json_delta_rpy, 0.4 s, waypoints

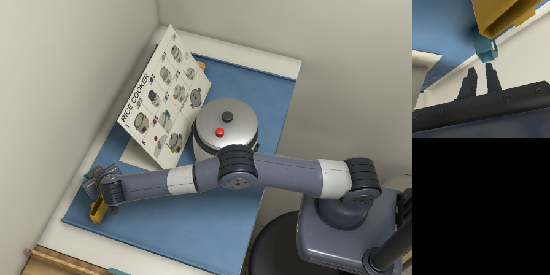R 823 109 957, 57 -43 -70, 61 80 0, 19. Base. Camera 330 644 2199, 13 -52 -85, -97 -25 0

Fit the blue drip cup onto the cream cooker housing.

{"arm": {"position": {"x": 10.7, "y": -7.5, "z": -33.0}, "rotation": {"roll": 0.2, "pitch": 0.2, "yaw": 1.6}}}
